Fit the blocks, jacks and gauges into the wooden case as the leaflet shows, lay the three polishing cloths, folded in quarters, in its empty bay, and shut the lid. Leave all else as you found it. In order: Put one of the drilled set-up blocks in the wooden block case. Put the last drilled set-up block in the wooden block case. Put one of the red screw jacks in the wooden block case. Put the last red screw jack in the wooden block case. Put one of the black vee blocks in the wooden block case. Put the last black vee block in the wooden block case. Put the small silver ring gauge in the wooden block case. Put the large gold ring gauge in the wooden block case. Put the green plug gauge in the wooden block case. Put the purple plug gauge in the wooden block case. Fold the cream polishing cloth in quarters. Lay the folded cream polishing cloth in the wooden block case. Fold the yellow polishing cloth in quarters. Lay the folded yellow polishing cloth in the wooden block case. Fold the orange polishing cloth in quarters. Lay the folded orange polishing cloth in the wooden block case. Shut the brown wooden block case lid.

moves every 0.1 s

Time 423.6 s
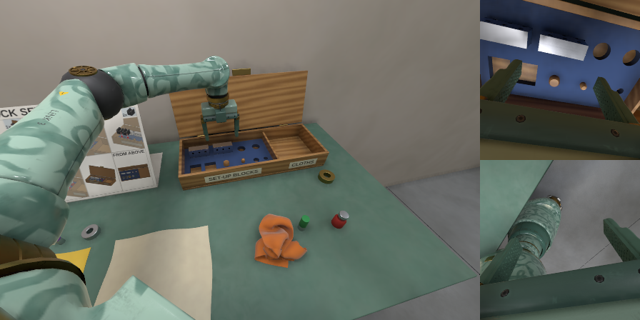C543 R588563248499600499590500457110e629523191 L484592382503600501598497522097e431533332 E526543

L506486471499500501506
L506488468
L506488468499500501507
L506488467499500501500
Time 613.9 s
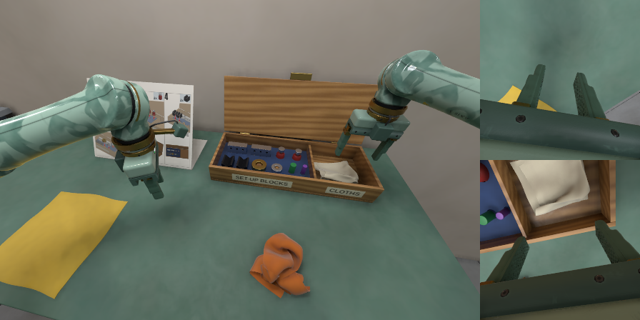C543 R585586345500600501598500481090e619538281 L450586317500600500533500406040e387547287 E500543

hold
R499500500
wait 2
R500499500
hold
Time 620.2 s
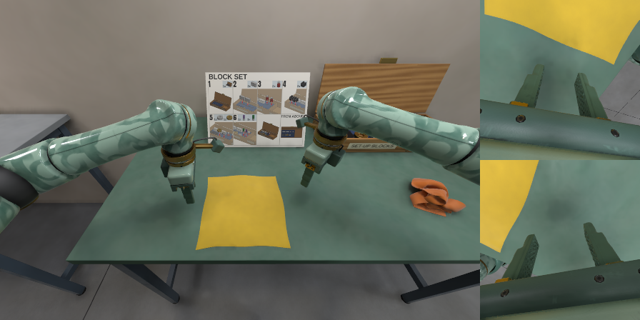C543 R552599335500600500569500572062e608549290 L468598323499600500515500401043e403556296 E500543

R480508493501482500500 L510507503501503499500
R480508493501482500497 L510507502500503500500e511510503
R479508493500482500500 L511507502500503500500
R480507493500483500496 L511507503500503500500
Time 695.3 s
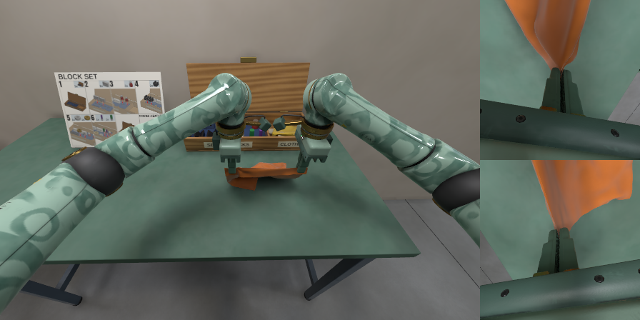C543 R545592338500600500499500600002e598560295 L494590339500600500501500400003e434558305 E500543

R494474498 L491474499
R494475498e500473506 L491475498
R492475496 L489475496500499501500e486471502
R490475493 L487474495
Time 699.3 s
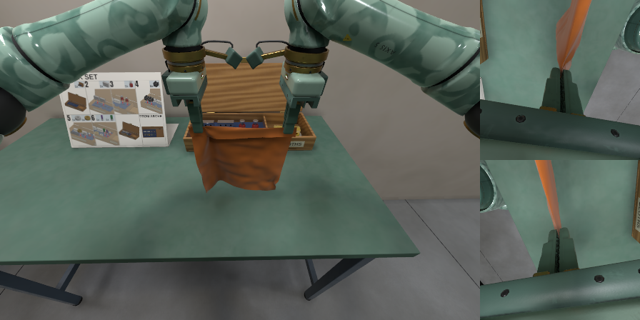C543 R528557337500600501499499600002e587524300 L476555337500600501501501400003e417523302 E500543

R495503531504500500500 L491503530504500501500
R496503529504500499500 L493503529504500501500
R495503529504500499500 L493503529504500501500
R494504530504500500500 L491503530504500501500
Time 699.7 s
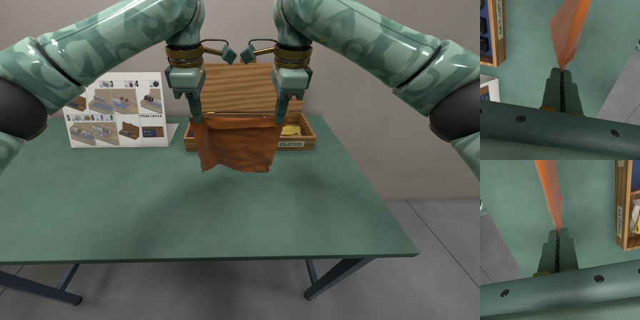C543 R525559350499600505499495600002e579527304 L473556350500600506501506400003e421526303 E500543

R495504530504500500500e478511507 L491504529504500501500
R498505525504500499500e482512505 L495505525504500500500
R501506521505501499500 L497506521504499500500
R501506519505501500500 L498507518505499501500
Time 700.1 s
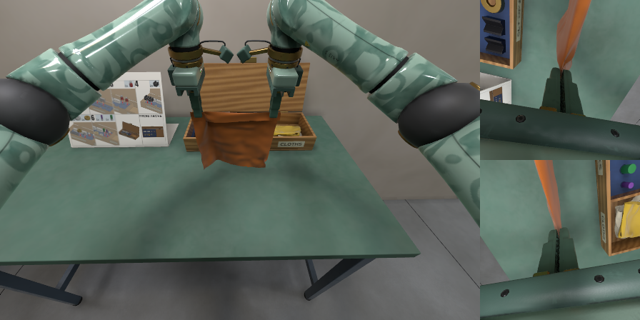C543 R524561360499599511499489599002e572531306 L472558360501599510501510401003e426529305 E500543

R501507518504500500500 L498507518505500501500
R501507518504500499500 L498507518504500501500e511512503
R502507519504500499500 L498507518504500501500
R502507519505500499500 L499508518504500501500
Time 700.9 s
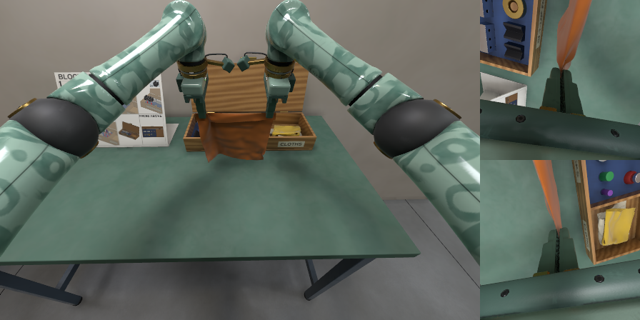C543 R524568370499598519499481598002e566537307 L472566371500598519501519402003e432537306 E500543

R502515496500501499500 L498515495
R502515492 L499515491
R502515487 L498515487
R503514485 L499513485
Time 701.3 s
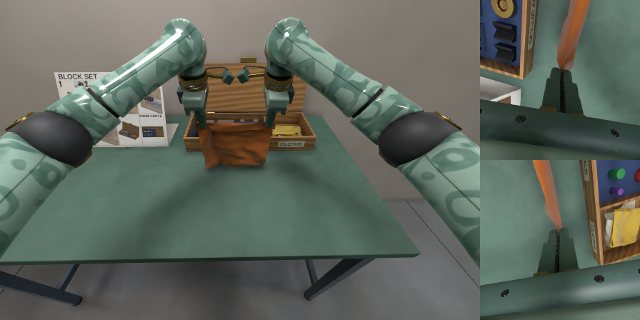C543 R524574366500598519499481598002e570542306 L472572367500598519501519402003e427541306 E500543

R503514485 L499513485
R502513485 L499513485
R502514485499500499500 L498514485
R502514485 L498514485499500500500
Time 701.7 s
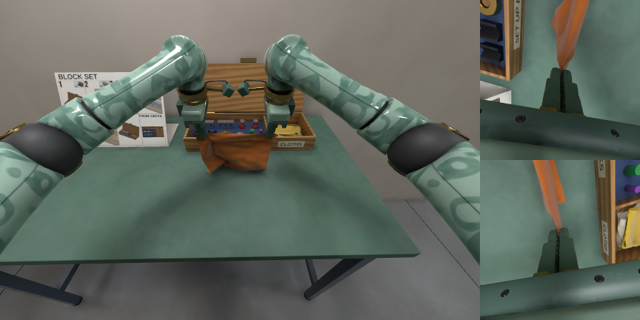C543 R524580360500598518499482598002e576546305 L472577360500598519501519402003e421545305 E500543

R502513485499500500500 L499513485
R502513485 L498513485499499501500
R502514485 L499513485
R502514485499500499500 L498514485
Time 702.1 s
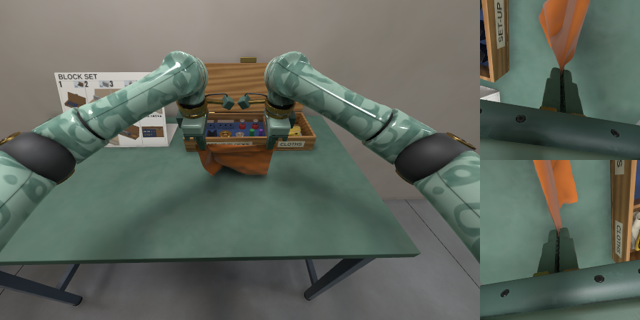C543 R524585354499598518499482598002e580550304 L472583354500598518501518402003e417549303 E500543

R502514485 L499514485499500500500
R502513485 L499513486
R503514485498500499500 L499513486498500501500
R502514485 L498513485
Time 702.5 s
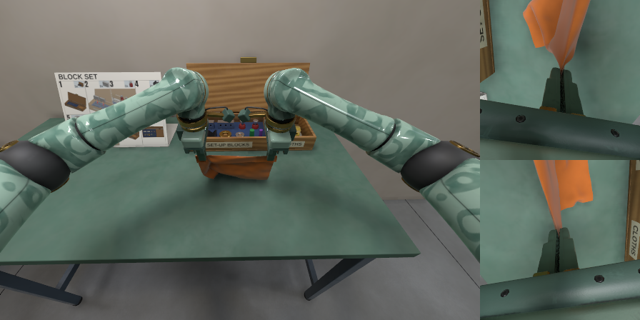C543 R524591347500599516499484599002e584553303 L472588348500599516501516401003e414552302 E500543

R502513486498501500500 L498513485
R502513485 L498514485498500500500
R502514485498500499500e505511496 L499514485
R502514486 L499513485498500501500
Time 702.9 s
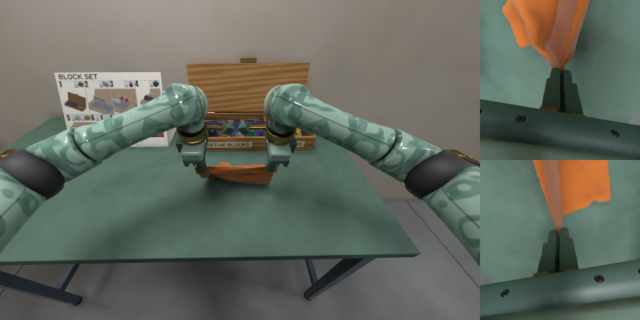C543 R524596341499599513499487599002e586556301 L472594341500599514501514401003e411555300 E500543

R502514486498500499500 L498513486
R503513485 L499513485498500500500e496510496
R503514485498500499500 L499514485e496512495
R502514486 L498513485499500501500
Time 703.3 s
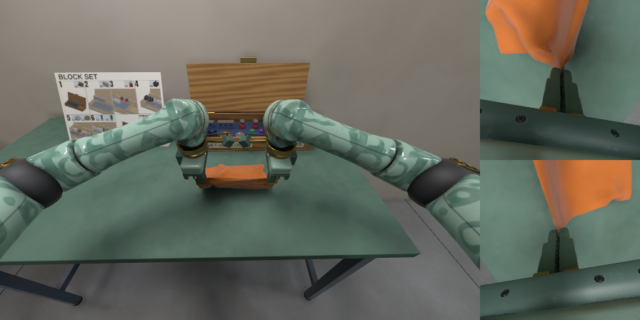C543 R524602335500599511499489599002e588560299 L472600335500599511501511401003e409559298 E500543

R502514485498500500500 L498513485498500501500
R502513485 L499513485
R502513486498500499500 L499513486498499500500
R502513485497501499500 L498513486498500501500
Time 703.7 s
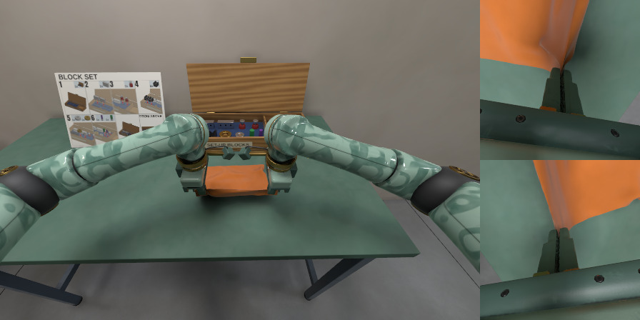C543 R524608329499600508499492600002e590563298 L472605329500600509501509400003e407562297 E500543

R502513485497501499500 L498513485497500501500
R502513486498500499500 L499513485
R502513486498500499500 L499513485498500500500
R502514485497500499500 L498513485497500500500
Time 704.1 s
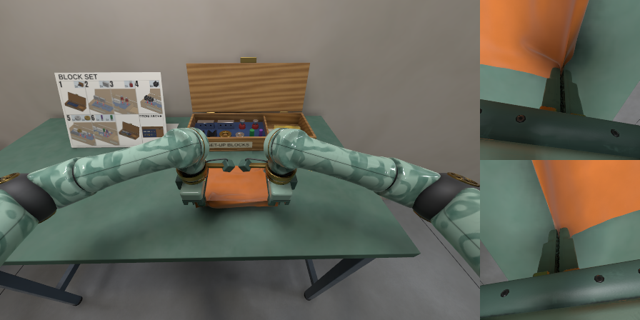C543 R524613323500600505499495600002e591566296 L472611323501600505501505400003e405565295 E500543

R502513485 L498513485497500501500
R502511486498500499500 L499511486498500501500
R503509487498500499500 L499509487
R502508488498500500500e503508496 L498508488498500500500
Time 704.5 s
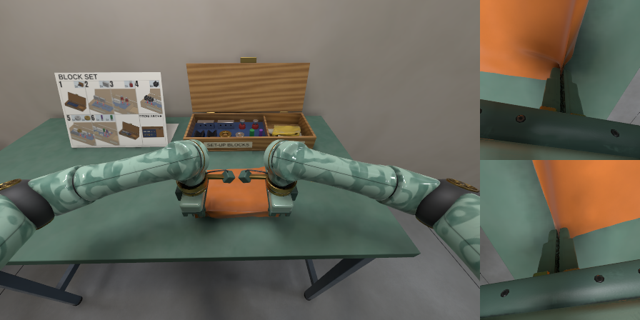C543 R524617317500600502499498600002e593568295 L472615317500600503501503400003e404567293 E500543

R502508488e502509495 L498507488
R502508488498500499500 L499508488498500501500
R502507489 L499507489
R502505493 L498505493499500501500
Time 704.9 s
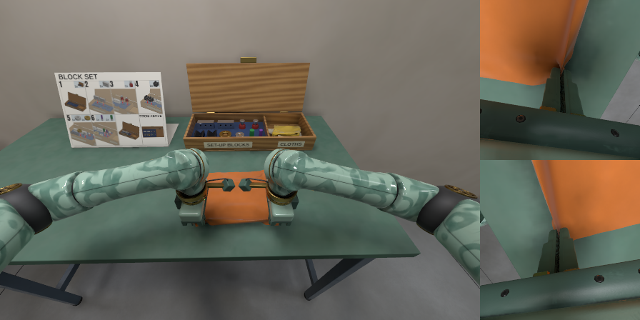C543 R524620312500600500499500600002e593571293 L472618312500600500501500400003e404569292 E500543

hold
hold
R502501500
R502501499500500499510 L499500500500500500510
R502501498 L499500498e500504498
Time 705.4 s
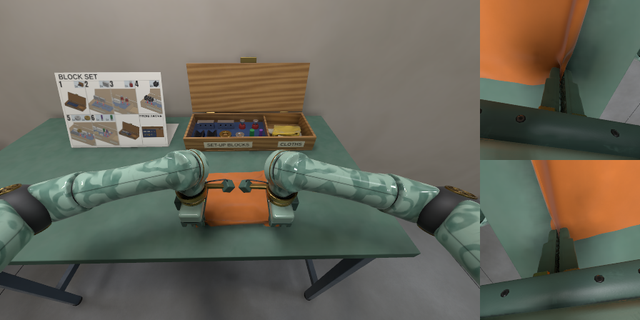C543 R525620312500600500499500600005e594571293 L472618312500600500501500400013e403569292 E500543

R501500496500500500518 L500500496500500501511
R500500495 L500500495
R500500495500500500512 L500500495500500500512
R500500495 L500500495
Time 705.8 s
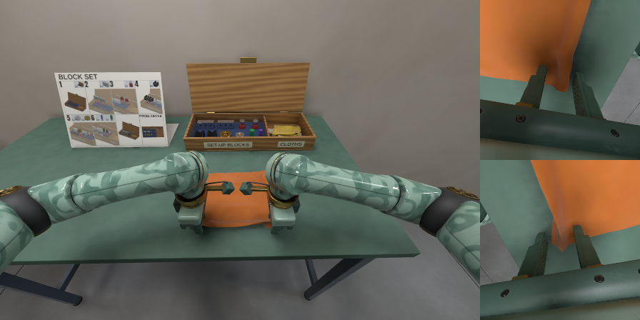C543 R525620310500600500499500600035e594571292 L472618310500600500501500400036e403570292 E500543

R500498495500500500504 L500499495500500500503
R500491497 L500491497
R500483499 L501483499500500500503
R500480499 L500480500
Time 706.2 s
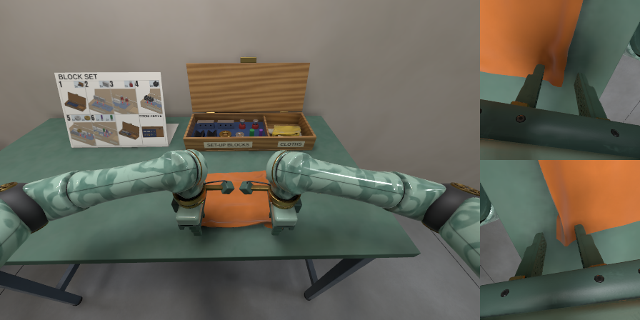C543 R525617309500600500499500600039e595569293 L472614309500600500501500400042e403567292 E500543

R500481501 L500481502
R498485515 L502485515
R496489530500500499503e488495508 L504490529
R495492537 L505492536
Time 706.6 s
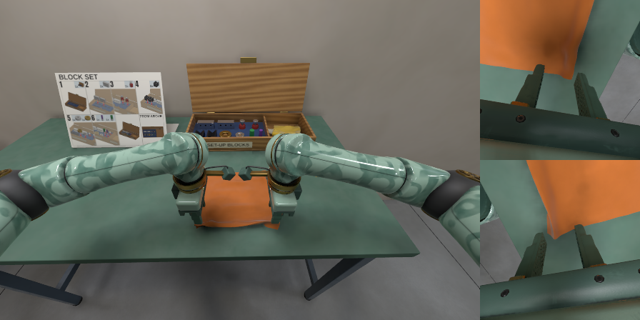C543 R524611314500600500499500600039e592564297 L473608314500600500501500400042e405562296 E500543

R494493538 L505492537
R495492537 L505492535e517499508
R495492533 L504493532
R497495521 L502496521
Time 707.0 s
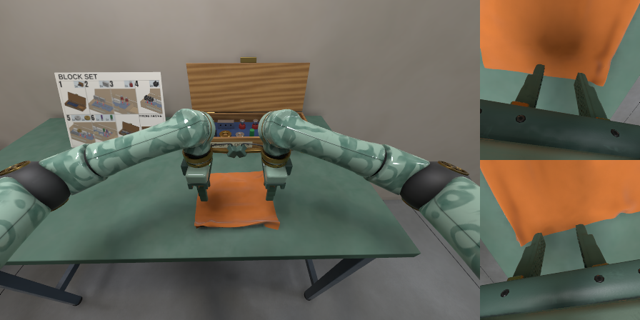C543 R522607331501600499499501600042e585562300 L475605331500600499501499400042e412561299 E500543

R499498508
hold
hold
hold
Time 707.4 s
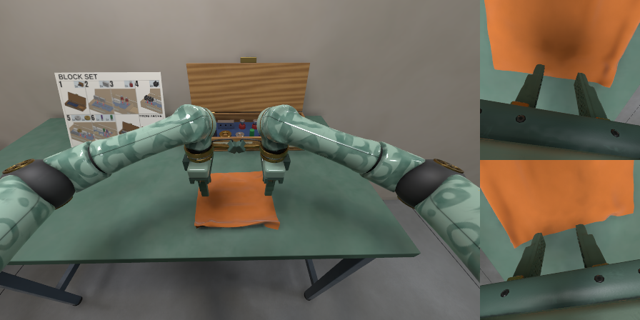C543 R522607333501600500499500600042e584561300 L475604333500600500501500400042e412560300 E500543

hold
L501500500
R500500500
hold
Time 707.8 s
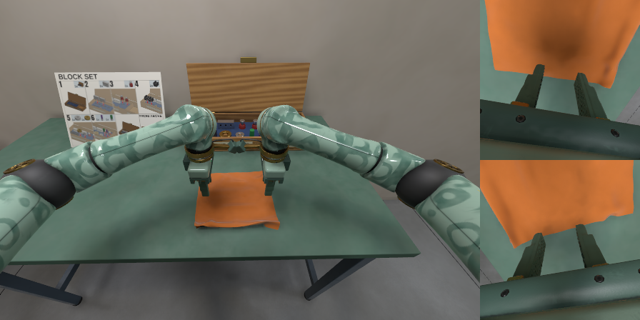C543 R522607334501600500499500600042e584562300 L475604333500600500501500400042e413561299 E500543

hold
hold
R499507498 L500508498501499500500
R497516498500499500500 L499516497
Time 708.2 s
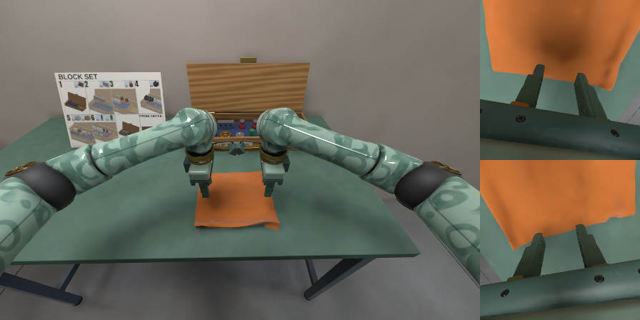C543 R521609333501600500499500600042e584562300 L475607333500600500502500400042e413562299 E500543

R496519498500498500500 L499519496500498500500
R496519498500498501500 L499519496
R496518498500498501500 L499519496500498500500
R496517498 L499518496500498500500
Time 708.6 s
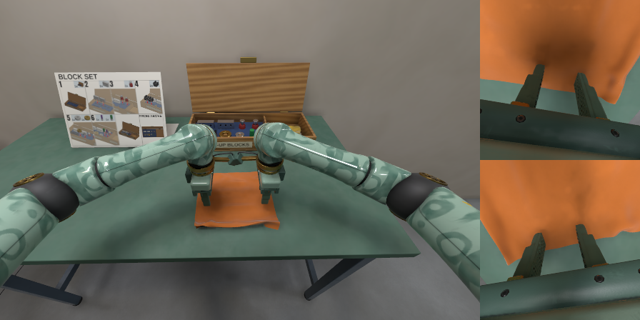C543 R520618333500600500496500600042e583568299 L475615331500600500505500400042e412567297 E500543

R497510499500499500500 L499510498
L500503499
hold
hold
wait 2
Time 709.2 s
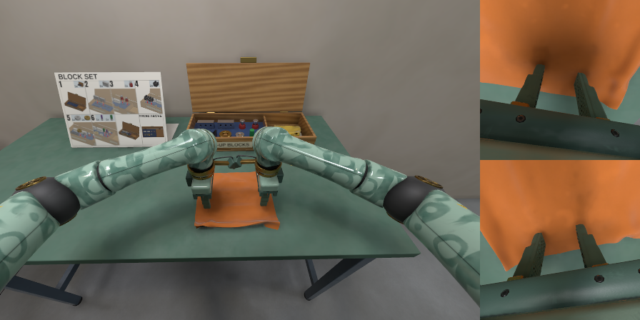C543 R519619332500600499495501600042e582570298 L475617331500600500505500400042e412569296 E500543

R500502499 L500502499
R500505500501500500500e499507497 L500504499
R500506500e499508497 L499505500
R500505500 L499504500
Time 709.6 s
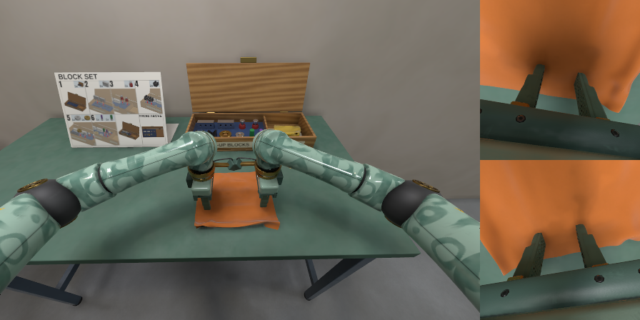C543 R519622333500600500495500600042e581572297 L475619331500600500505500400042e412570296 E500543

R500503499 L500503500
R500501499500499500497
R500501500500499500490
R500501500500500500505
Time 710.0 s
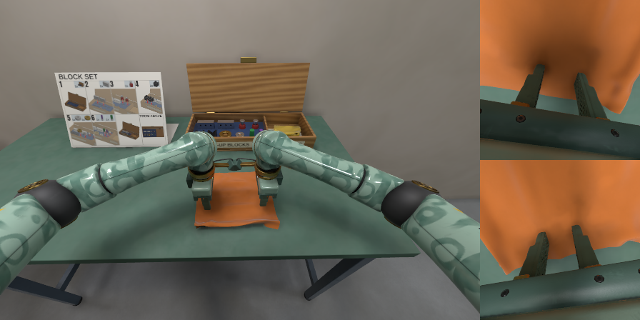C543 R519622333500600500494500600038e581573297 L475619331500600500505500400042e412570296 E500543

R501501500500500500510
R500501500500500500496
R500501500
hold
hold
